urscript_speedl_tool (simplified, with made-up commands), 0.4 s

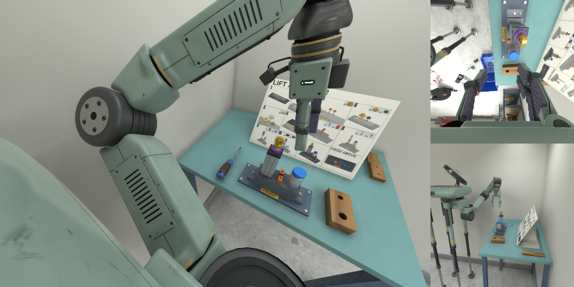R 192 197 243, 23 96 -14, 53 0 85, 60. Base. Camera 482, 0 68 73, 100 0 0

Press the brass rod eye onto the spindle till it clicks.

halt
